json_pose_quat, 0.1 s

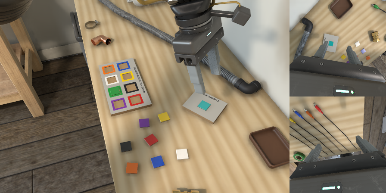R 497 23 115, 0 0 -100, 0 -100 0, 110. L 598 561 132, 20 -28 -94, -81 -59 0, 60. Camera 374 209 526, 15 65 -74, 96 -28 -5
{"right": {"position": [0.497, 0.023, 0.115], "rotation": [0.000, 1.000, 0.000, 0.000], "gripper": 0.110}, "left": {"position": [0.598, 0.561, 0.132], "rotation": [0.077, 0.877, -0.448, 0.156], "gripper": 0.060}}

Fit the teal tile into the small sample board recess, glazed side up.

{"right": {"position": [0.498, 0.023, 0.114]}, "left": {"position": [0.596, 0.559, 0.138], "rotation": [0.079, 0.877, -0.449, 0.153]}}
